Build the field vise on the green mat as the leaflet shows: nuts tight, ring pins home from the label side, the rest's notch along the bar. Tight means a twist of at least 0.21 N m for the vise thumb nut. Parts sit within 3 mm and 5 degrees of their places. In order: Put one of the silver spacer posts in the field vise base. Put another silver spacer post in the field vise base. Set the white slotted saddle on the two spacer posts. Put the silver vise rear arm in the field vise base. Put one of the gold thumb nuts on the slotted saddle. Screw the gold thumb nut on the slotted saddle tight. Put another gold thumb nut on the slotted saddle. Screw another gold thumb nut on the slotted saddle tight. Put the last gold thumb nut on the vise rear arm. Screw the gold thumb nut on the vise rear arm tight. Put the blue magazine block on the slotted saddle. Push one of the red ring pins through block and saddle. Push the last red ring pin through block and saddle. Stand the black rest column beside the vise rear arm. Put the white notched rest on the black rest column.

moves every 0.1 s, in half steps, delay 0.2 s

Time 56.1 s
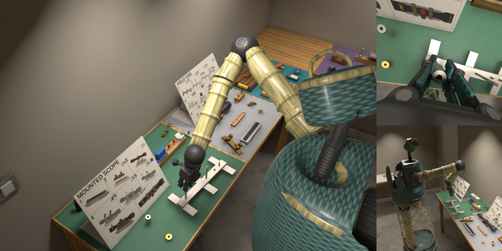C542 R500804488484598514565500576022e561671558

R500502500
R499502502
hold
R502504501
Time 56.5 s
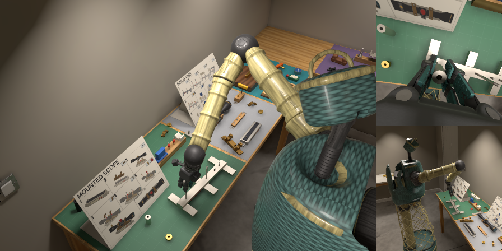C542 R500804488484598514565500576022e561671557

R504504500
R506504501
R504504500
R503504499499500497500
hold
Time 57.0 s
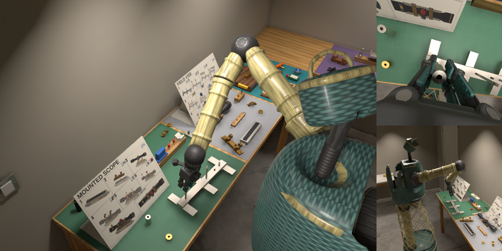C542 R500804488483598514565500576022e561671558

hold
R501504498
R502500496
R500498496
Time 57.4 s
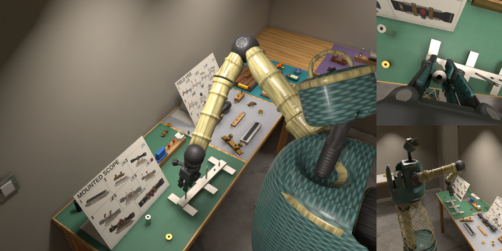C542 R500804488484598513565500576022e561671558

R499498497
R500498500
R498500504
hold
